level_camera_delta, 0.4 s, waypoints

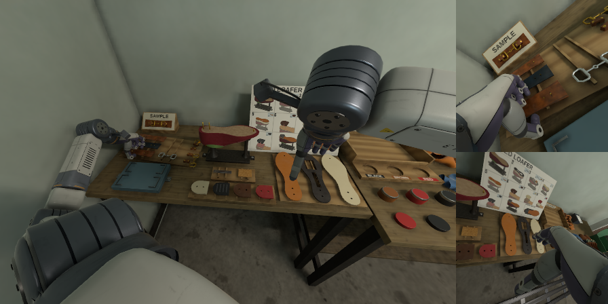R 176 270 278, 0 100 0, 61 0 79, 96, tips 15 -12 123, 21 106 124, 4 106 125, -13 107 122, -28 104 102. L -417 519 580, 8 100 -1, -19 1 -98, 27, tips 16 -18 106, 16 -76 108, 6 -43 74, -10 -40 66, -22 -39 59. Base. Head 38 42. Camera 533, 0 66 75, 100 0 0

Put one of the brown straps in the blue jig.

R500500500 L500501500500500500493t500495500i500505500m500500500r500500500l500500500 B500500500
